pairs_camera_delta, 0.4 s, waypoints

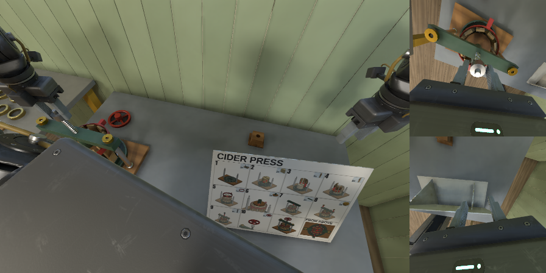R 381 0 450, 1 57 82, 98 -15 10, 46. L -432 -64 511, 0 57 82, 100 7 -4, 39. Base. Camera 682, 0 -57 -82

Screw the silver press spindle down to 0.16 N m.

L: position x=+0 y=+0 z=+0 rotation rx=+0.0 ry=-14.6 rz=-21.3 | base forward=+0 left=+0 turn_left=+0.0
